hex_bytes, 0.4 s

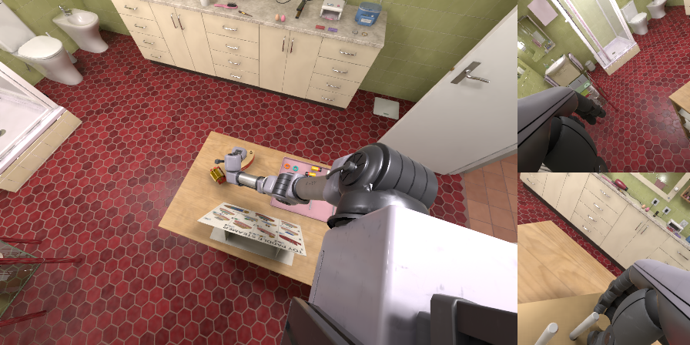R -124 918 500, -5 100 4, 15 -3 99, 20, tips 15 27 125, 22 61 126, 5 63 125, -12 43 56, -28 40 51. L -181 282 -306, 0 100 0, 93 0 -35, 96, tips 15 12 123, 26 -105 124, 5 -106 125, -16 -106 122, -40 -102 103. Base. Head -69 65. Camera 980, 0 91 42, 100 0 0

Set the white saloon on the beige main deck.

802804765800800800AFD8007F180780783F7FB80082280E8027EB8648027E6862800800800800800800000800800800800800800800800800800800800800800800800800800800800
